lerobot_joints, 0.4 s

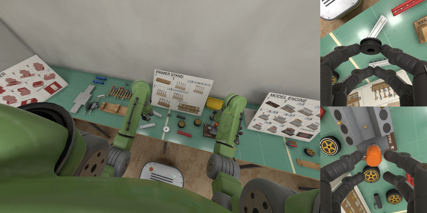R joints 7 -10 49 68 129 135 -41, 487 -253 129, 0 -1 -100, -96 29 -1, 30, tips 19 -23 147, 18 23 147, -18 22 147, -18 -22 146. L joints -2 -40 79 73 58 -146 -61, 401 189 191, 0 1 -100, 51 86 1, 26, tips 18 16 147, 18 -26 146, -18 -6 144, -18 7 144. Torso joints 817. Base. Camera 99 17 848, 50 13 -85, 26 -97 0
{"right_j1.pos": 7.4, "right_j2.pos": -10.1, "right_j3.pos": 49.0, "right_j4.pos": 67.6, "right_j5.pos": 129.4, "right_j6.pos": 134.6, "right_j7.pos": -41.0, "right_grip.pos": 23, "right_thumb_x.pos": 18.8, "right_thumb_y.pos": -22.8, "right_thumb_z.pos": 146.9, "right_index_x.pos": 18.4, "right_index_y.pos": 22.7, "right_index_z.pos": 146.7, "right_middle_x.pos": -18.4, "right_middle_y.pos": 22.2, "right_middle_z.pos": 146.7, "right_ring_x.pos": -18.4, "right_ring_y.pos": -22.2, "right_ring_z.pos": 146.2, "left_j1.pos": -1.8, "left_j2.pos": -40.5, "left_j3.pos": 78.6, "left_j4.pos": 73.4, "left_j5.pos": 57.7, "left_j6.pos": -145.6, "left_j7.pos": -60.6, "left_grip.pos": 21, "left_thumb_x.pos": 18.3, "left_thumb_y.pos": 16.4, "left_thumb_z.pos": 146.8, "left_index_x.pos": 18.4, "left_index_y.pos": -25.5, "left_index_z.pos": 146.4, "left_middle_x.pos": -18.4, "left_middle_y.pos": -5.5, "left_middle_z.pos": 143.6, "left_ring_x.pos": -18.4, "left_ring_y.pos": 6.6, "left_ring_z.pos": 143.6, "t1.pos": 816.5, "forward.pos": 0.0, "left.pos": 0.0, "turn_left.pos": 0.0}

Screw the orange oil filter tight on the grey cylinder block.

{"right_j1.pos": 8.3, "right_j2.pos": -16.6, "right_j3.pos": 57.5, "right_j4.pos": 63.9, "right_j5.pos": 131.9, "right_j6.pos": 131.7, "right_j7.pos": -88.6, "right_grip.pos": 23, "right_thumb_x.pos": 18.8, "right_thumb_y.pos": -23.5, "right_thumb_z.pos": 146.9, "right_index_x.pos": 18.4, "right_index_y.pos": 22.7, "right_index_z.pos": 146.7, "right_middle_x.pos": -18.4, "right_middle_y.pos": 22.1, "right_middle_z.pos": 146.6, "right_ring_x.pos": -18.4, "right_ring_y.pos": -22.5, "right_ring_z.pos": 146.3, "left_j1.pos": -1.8, "left_j2.pos": -40.4, "left_j3.pos": 78.6, "left_j4.pos": 73.4, "left_j5.pos": 57.7, "left_j6.pos": -145.6, "left_j7.pos": -60.6, "left_grip.pos": 9, "left_thumb_x.pos": 18.3, "left_thumb_y.pos": 6.7, "left_thumb_z.pos": 143.2, "left_index_x.pos": 18.4, "left_index_y.pos": -10.9, "left_index_z.pos": 142.5, "left_middle_x.pos": -18.4, "left_middle_y.pos": 0.3, "left_middle_z.pos": 141.1, "left_ring_x.pos": -18.4, "left_ring_y.pos": 0.7, "left_ring_z.pos": 141.1, "t1.pos": 816.5, "forward.pos": 0.0, "left.pos": 0.1, "turn_left.pos": 0.0}
